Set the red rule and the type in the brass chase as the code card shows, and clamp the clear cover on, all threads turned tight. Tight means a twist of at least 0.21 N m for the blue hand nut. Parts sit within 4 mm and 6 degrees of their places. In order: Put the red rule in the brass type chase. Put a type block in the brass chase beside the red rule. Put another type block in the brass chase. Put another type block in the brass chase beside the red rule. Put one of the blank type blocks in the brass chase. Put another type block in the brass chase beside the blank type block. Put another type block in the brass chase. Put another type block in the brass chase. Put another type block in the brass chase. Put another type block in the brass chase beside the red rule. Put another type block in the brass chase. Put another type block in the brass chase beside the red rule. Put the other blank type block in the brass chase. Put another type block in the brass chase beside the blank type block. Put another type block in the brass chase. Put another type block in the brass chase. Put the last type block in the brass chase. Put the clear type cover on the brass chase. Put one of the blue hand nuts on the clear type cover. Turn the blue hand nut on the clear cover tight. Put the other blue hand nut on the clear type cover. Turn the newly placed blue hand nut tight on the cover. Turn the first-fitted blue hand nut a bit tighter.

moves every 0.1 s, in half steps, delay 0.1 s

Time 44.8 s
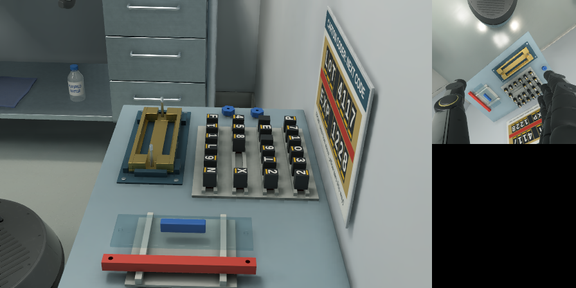C531 R460560476500600500568500574152t500408676i530590678m500590678r470590678e366431507

hold
B505500502
B518500508
B533500515
B541501518
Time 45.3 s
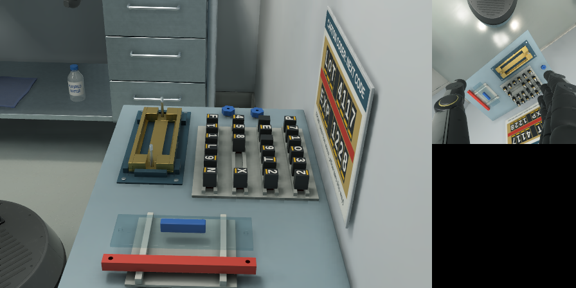C531 R464559475500600500566500575152t500408676i530590678m500590678r470590678e369430505

B537501517
B524500510
hold
hold
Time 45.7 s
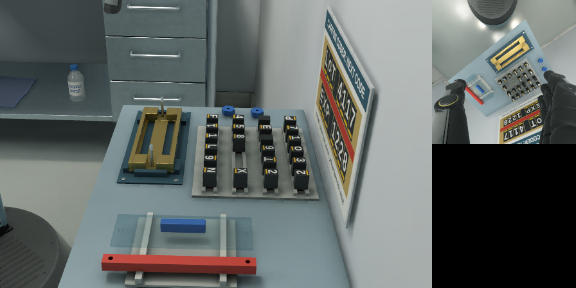C531 R477560472500600500563500577152t500408676i530590678m500590678r470590678e382431498

hold
hold
hold
hold
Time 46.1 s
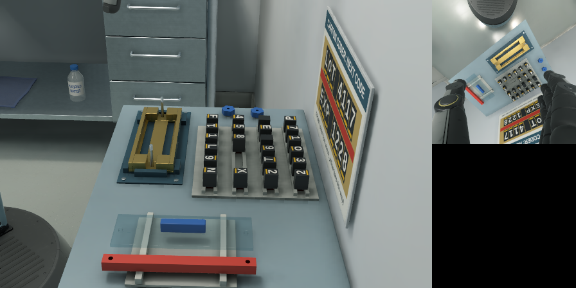C531 R477560472500600500563500577152t500408676i530590678m500590678r470590678e382431498

hold
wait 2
Ri500506497r500506497
Ri500517492r500517492
Ri500522488r500522488
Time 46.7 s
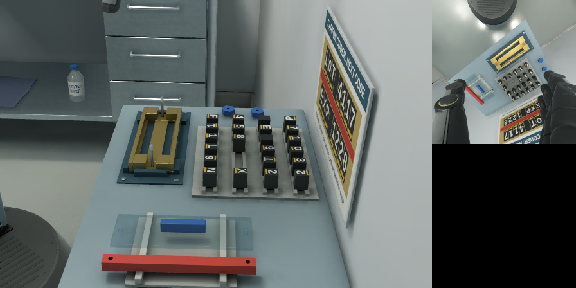C531 R477560472500600500564500577152t500408676i530591678m500590678r470591678e382431498

Ri500523487r500523487
Ri500518488r500518488
Ri500514489r500514489
hold
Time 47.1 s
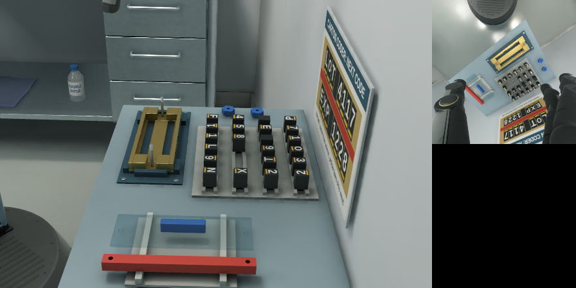C531 R477560472500600500564500577152t500407676i530617664m500590678r470617664e382431498

hold
R502506490500510500500t500502500m500499500
R503514477500520500500t500505500m500495500
R505520470500524500500t500508500m500492500
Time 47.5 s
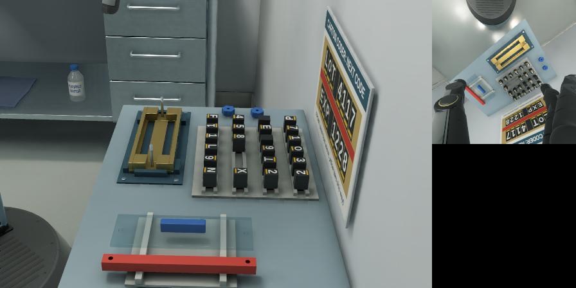C531 R477561471500600500567500574152t500408676i530621660m500590678r470621660e382431498

R503522469500526500500t500510500m500490500
R505524465500532500500t500511500m500490500
R506526461500536500500t500509500m500489500
R507528458500536500500t500507499m500489499
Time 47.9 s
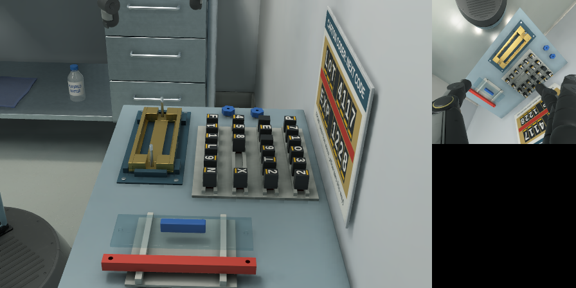C531 R478565464500600501581500558134t500420676i530621660m500577679r470621660e386433495

R505528459500536500500t500506499m500490499
R507526458499536499500t500506499m500490499
R507526458499536499500t500507500m500490500
R507528458499536499500t500508500m500489500
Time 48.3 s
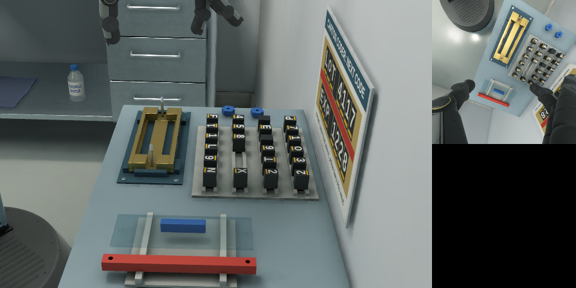C531 R480571455500600501594500534114t500427676i530621660m500564678r470621660e391437492

R505528459500536500500t500509500m500488500
R506526461500536500500t500509500m500488500
R507528458499536501500t500509500m500488497
R507528458499536499500t500509500m500488492
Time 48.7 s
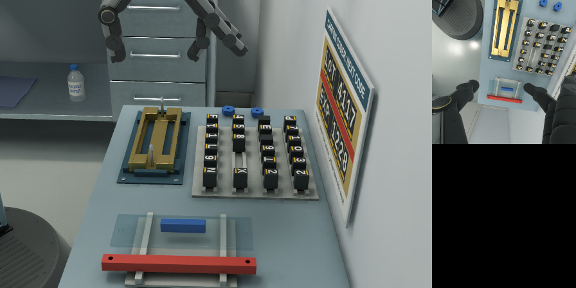C531 R481577447500600501600500508091t500436676i530621660m500551678r470621660e396441488

R505528459499536499500t500509500m500488487
R505526459499536499500t500509500m500489485
R508526459500536500500t500509500m500490490
R508528459500536500500t500510496m500490495
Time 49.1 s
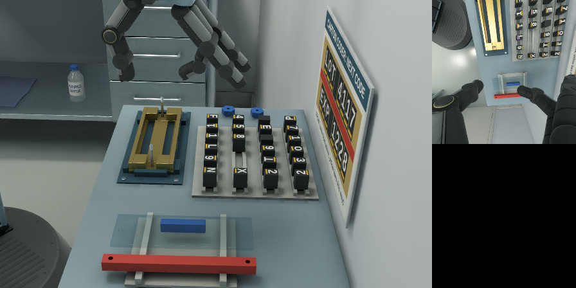C531 R482583438500600501598500481066t500446676i530621660m500535663r470621660e401446485

R507528458499536499500t500511490m500490498
R505528459499536499500t500512485m500490499
R508526459499538499500t500511485m500495500
R507528458499538501500t500510490m500495500
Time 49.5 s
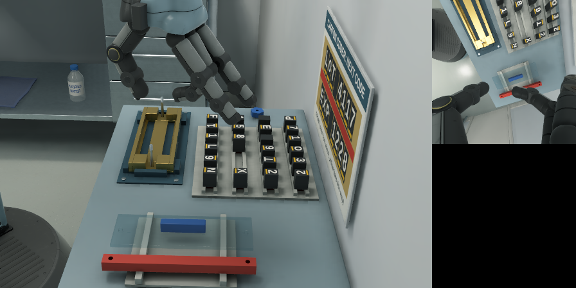C531 R484589429500600501590500455040t500460665i530621660m500524660r470621660e406452482

R507528458500536500500t500508495m500496500
R505528459499536499500t500506499m500496500
R505526459499536499500t500506500
R508526459499536499500t500505501
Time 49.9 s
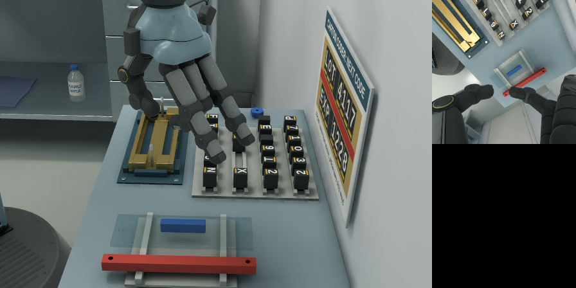C531 R485595420500600500574500433027t500469657i530621660m500519660r470621660e411458479

R508528459500536500500t500506500
R507528458500536500500t500505500
R505526459499536499500t500505500
R505526459499536499500t500505500
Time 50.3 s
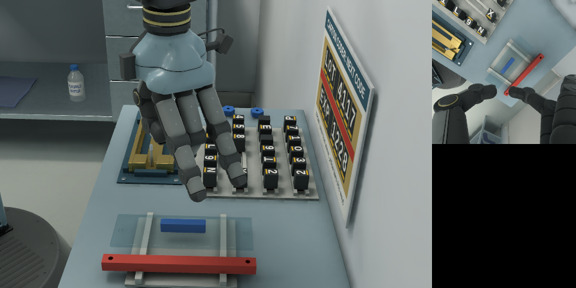C531 R487600411500600501553501415020t500475658i530621660m500519660r470621660e416465475

R506528461499536499500t500502499i500503497m500495498r500503497
R507530458500536500500t500501500i500504496m500499500r500504496
R508530459500536500500t500501499m500498499
R505530462497534500500t500501500m500502501
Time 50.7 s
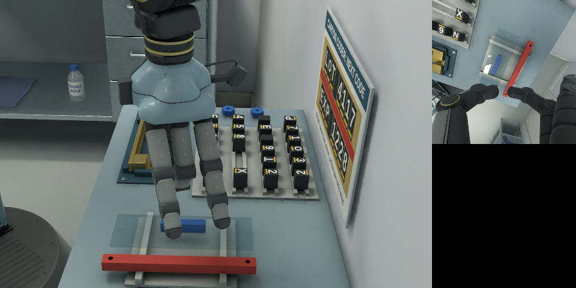C531 R488606402500600501529501404015t500478658i530620661m500516659r470620661e420473472

R505534465497532500500
R505536468499528499500
R505540470500524500500
R503544477500520500500m500501500
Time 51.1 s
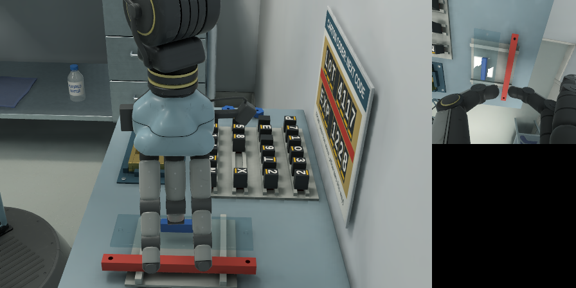C531 R490614395500600500507500400016t500479658i530620661m500518660r470620661e424482468

R502546484499514499500
R502544493499508499500
R500540497
R500532500
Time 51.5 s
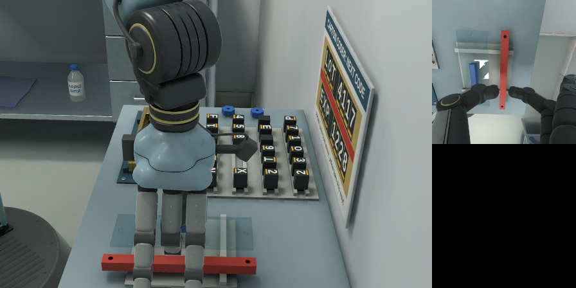C531 R490623392500600500497500400016t500479658i530620661m500518660r470620661e427490465

R499524501
R500512500
R500504500
hold
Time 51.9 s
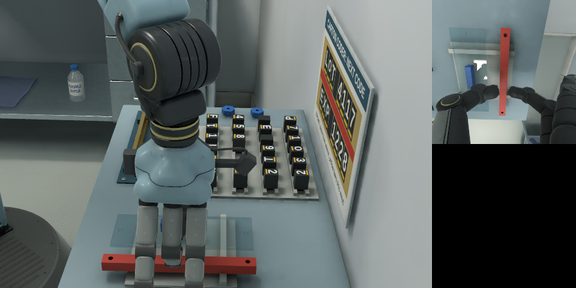C531 R490628392500600500498500400016t500479658i530620661m500518660r470620661e428493464

hold
R501518501
R503536503499498501500
R503540503
R503530503
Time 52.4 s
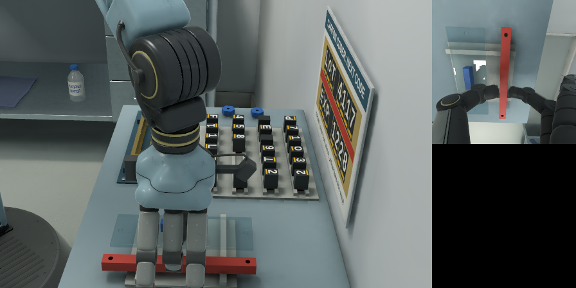C531 R490631393500600500498500400016t500479658i530620661m500518660r470620661e429496464

R501516501
hold
hold
hold
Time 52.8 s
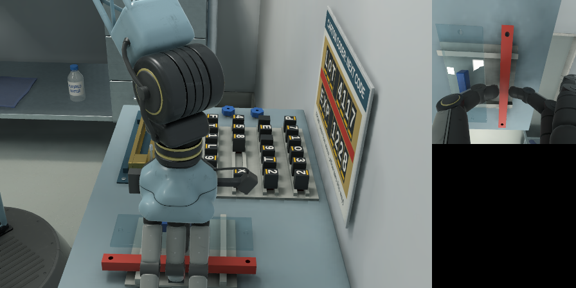C531 R491635393499600499498499400016t500479658i530620661m500518660r470620661e430499464

Rt500504500m500497500
R499502499t500505500m500495500
hold
R500502500t500500499i500504496m500499499r500504496
Rt500502498i500502498m500495497r500502498
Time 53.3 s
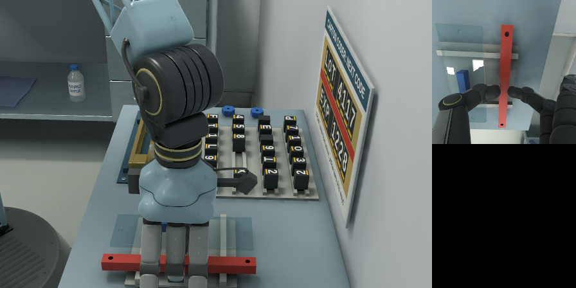C531 R491635393499600499498499400012t500481658i530620661m500517661r470620661e430499464

R500500500i500500499r500500499
R500488500i500499501r500499501
R500474500i500499500r500499500
R500456500t500503499i500500499r500500499
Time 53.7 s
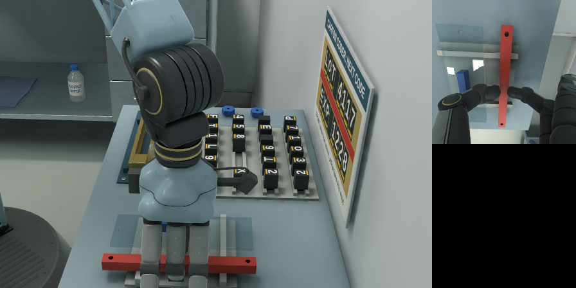C531 R491635393499600500498500400011t500481657i530617664m500516659r470617664e430498464

R500442506500502500500i500499501m500495498r500499501
R494438528500514500500t500504498i500492505m500494497r500492505
R489446558500528500500t500505498m500493497
R486466580500538500500i500495503m500492497r500495503
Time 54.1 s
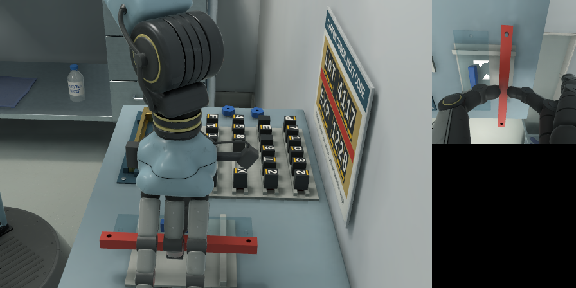C531 R490624395500600499494499400011t500481658i530617664m500515659r470617664e428490467

R484488590500544500500t500506497i500501499m500491496r500501499
R482500594500546500500i500504497r500504497
R481500596500548500500t500507497m500490495
R481498596500548500500
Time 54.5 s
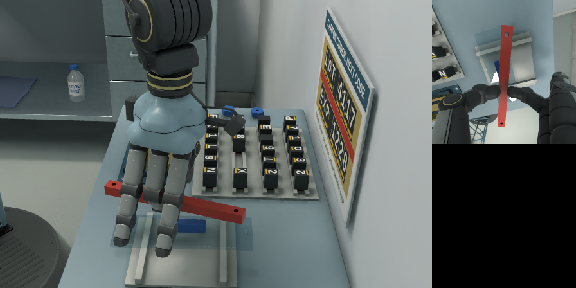C531 R487620413500600499464499407011t500482658i530605672m500515660r470605672e429478481

R481498596500546503500i500504497r500504497
R481500596500546503500
R482498597500546500500
R482498594500546500500
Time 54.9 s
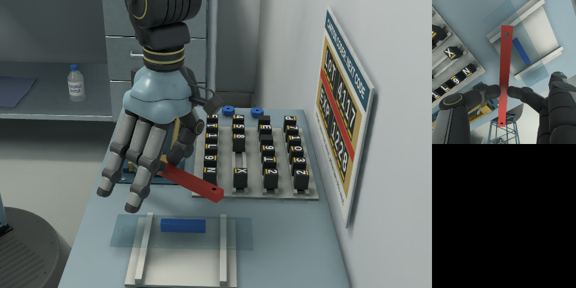C531 R483620433499600499435499424010t500482658i530603673m500515660r470603673e431470497

R482498594500546500500
R484500596501548501500
R482500597501546501500
R481500593499544501500
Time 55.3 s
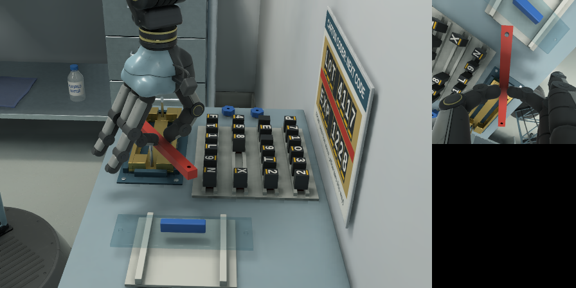C531 R479620453499600499413499452010t500482658i530602674m500515660r470602674e431464513

R483500589499542501500
R486498580500540500500
R487500570500536500500
R487500559501528501500
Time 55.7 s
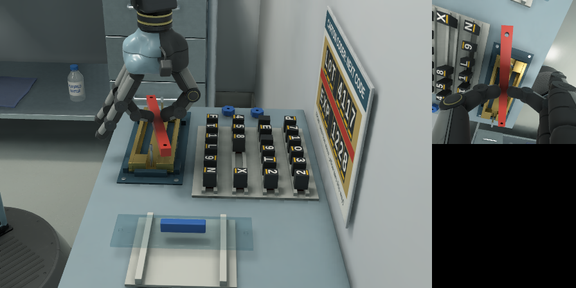C531 R476620472499600499402499481010t500482658i530602674m500515660r470602674e431461528

R492500549501522501500
R494504534500516500500
R495508521500512500500
R497506511
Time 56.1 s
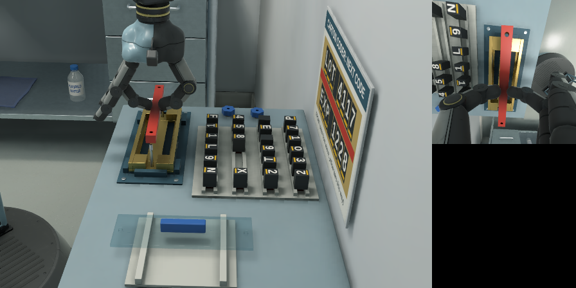C531 R474621483498600499400498499010t500482658i530602674m500515660r470602674e430460537

hold
hold
hold
R503504500503498500500
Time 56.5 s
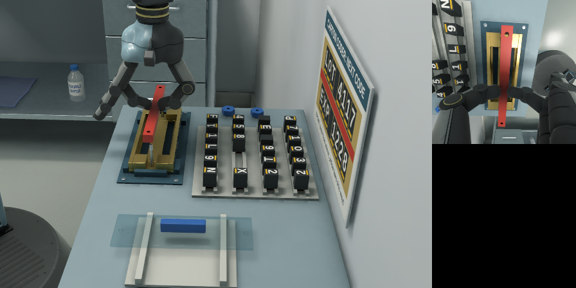C531 R473621484498600499400498502010t500482658i530602674m500515660r470602674e430460538

R504508502
R503508503503500500500
R500506503
R500506500
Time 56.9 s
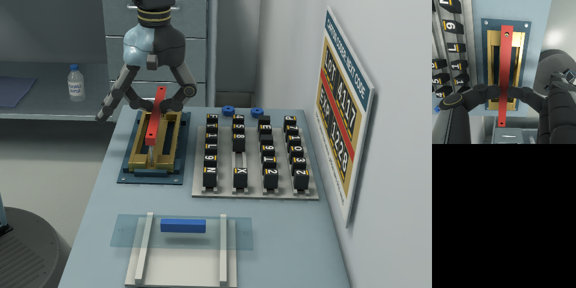C531 R474623485498600501400498501010t500482658i530602674m500515660r470602674e431461537

R499506499
R499506499
R500506500
R500512500
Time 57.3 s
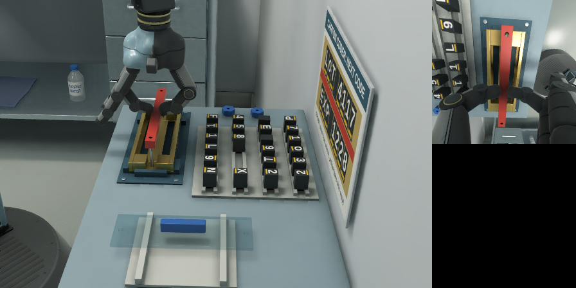C531 R474624485498600501400498501010t500482658i530602674m500515660r470602674e431462536

R500518500
R500524500
R500526500
R499528499
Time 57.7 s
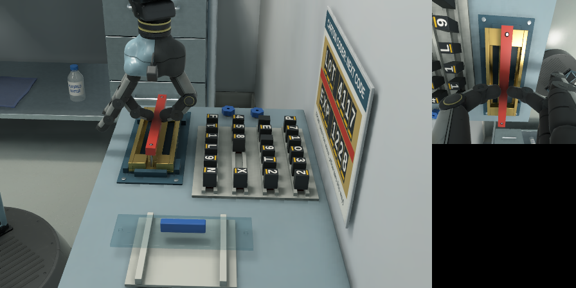C531 R474629485498600501400498501010t500482658i530602674m500515660r470602674e433464535

R499526499
R500522500t500507496i500506496m500491496r500506496
R500518500
R500514500
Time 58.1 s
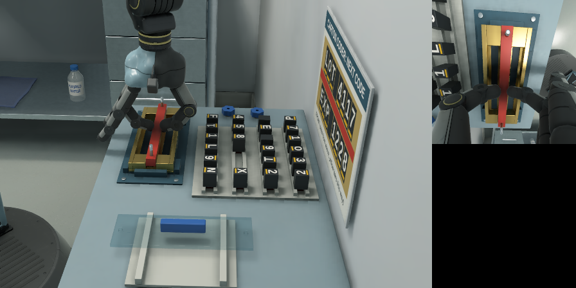C531 R474634485498600501400498501010t500482658i530603674m500516660r470603674e436468533

R500508500
hold
R500500500
hold
R499500499
hold
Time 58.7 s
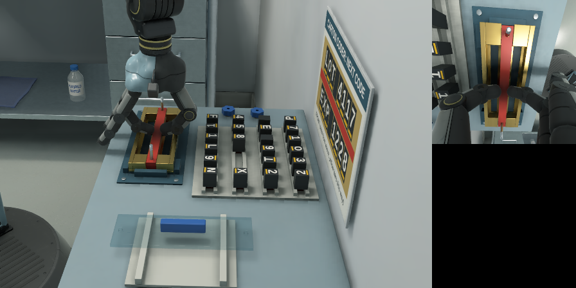C531 R474636485498600501400498501010t500482658i530603673m500516661r470603673e437469532

hold
R500498500t500503498i500502499m500495498r500502499
Rt500500499i500501500m500499500r500501500
R500496500t500499500m500501500
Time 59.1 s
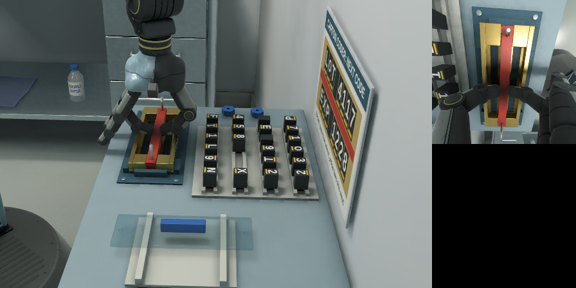C531 R474636485498600501400498501010t500482658i530603673m500516661r470603673e437469532

R500490500
R500470500t500498500i500499500m500502500r500499500
R501450499500496500500t500496500i500508495m500503500r500508495
R514436489500474500500t500497500i500514490r500514490
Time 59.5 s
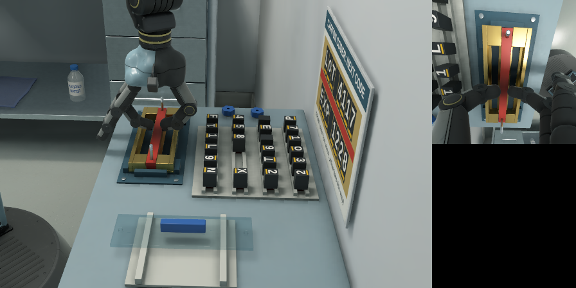C531 R474631484498600501400498501013t500481658i530603673m500517661r470603673e436467533

R532434478500446500500i500514490m500502499r500514490
R546456464500422500500i500507495r500507494
R555484459501406501500i500505496r500505496
R559500457501400501500i500511491r500512490
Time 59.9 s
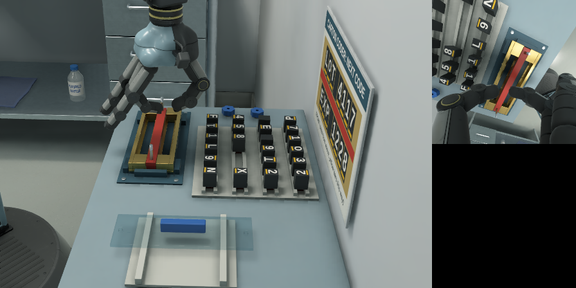C531 R481620479498600500409499459017t500479658i530615666m500519660r470613667e431461531

R560502456501400499500
R557500459501402499500
R555502459500406500500
R549510464500420500500i500501499
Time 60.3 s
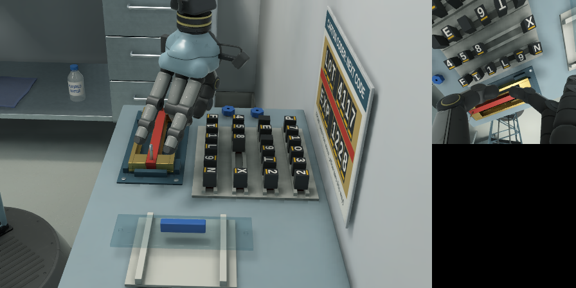C531 R494621470498600500460499408018t500479658i530624658m500519660r470623659e433465517

R540520473501436499500
R522528485501462499500
R507530493
R501520501i500502498
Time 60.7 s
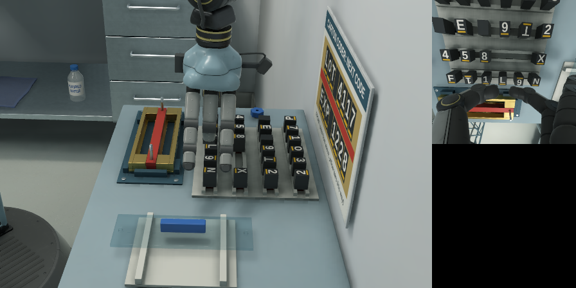C531 R501625465498600500499500400018t500479658i530623659m500519660r470624658e435471507

hold
R499500501500500500500
R499498499
hold
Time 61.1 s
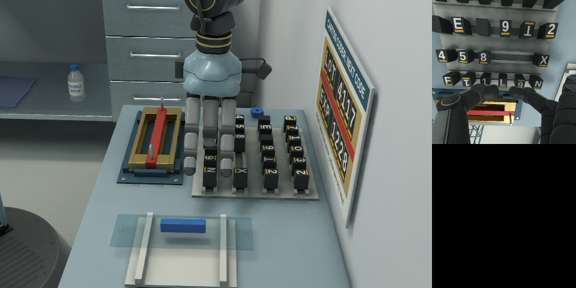C531 R501627465498600500499499400018t500479658i530623659m500519660r470624658e436473506

Ri500503497
hold
R500504503
R501516504501498499500
R501522504
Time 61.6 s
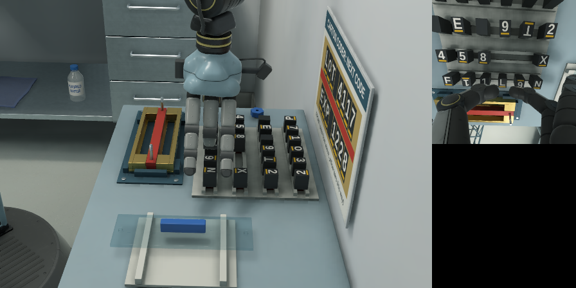C531 R501627465498600500498499400018t500479658i530622659m500519660r470624658e436473506

R500522500
R500516500
R499512499
R499506499
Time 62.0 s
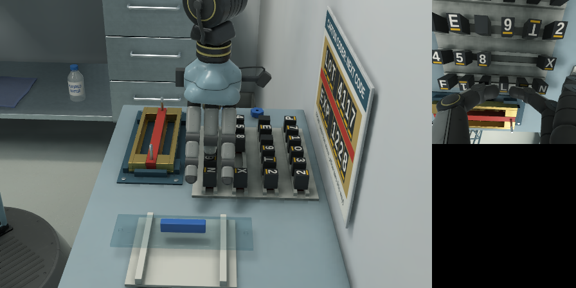C531 R501631466499600500499500400018t500479658i530622659m500519660r470624658e437475505

hold
hold
R500504500i500502498
Rt500504500m500496500
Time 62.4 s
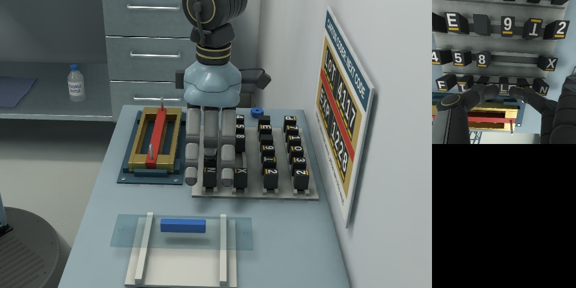C531 R501632466499600500499500400017t500479658i530622659m500519660r470624658e438476505

R500504500t500505500
Rm500496500
Rt500499500m500500501
R499500499t500501499i500502498m500497499r500500499
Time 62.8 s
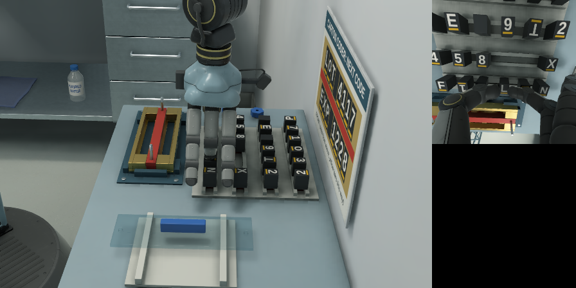C531 R501632466499600500499500400013t500481658i530621660m500517660r470624658e438476505

R497482500t500502498i500499501m500494497r500496503
R497458503i500497503m500496498r500495504
R488430520500500503500t500504498i500496503m500494497r500496503
R476420542i500495504r500498502
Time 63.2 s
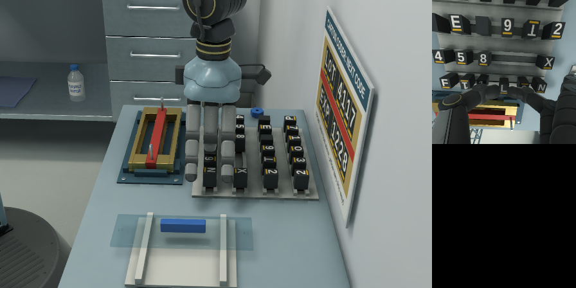C531 R501628466499600500499500400013t500481658i530620662m500517660r470617664e436473506

R460442574500500506500i500494505m500493497r500498502
R446476596498500507500t500505497i500492506m500492496r500498501
R440498608500500508500i500494504r500496503
R441502606500500508500
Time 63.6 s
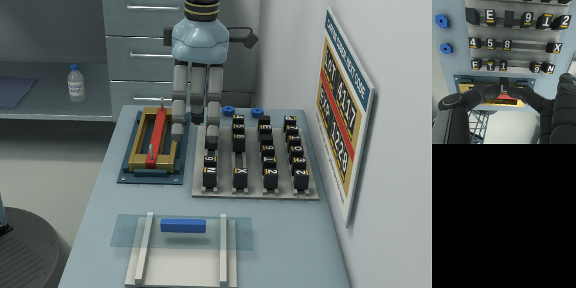C531 R493617480496600500499500400013t500481658i530613667m500517660r470612668e429461516

R449506591500502508500i500499500
R459514573
R475524543501500504500i500503498r500499500
R488528517
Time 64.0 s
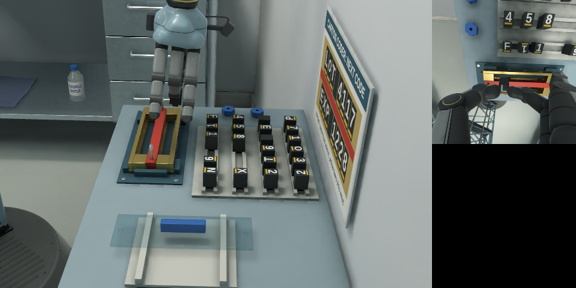C531 R482618499491600499498499400013t500481658i530603673m500517660r470609670e427456528

R497520503
Rr500496502
Rr500493504
R500500500
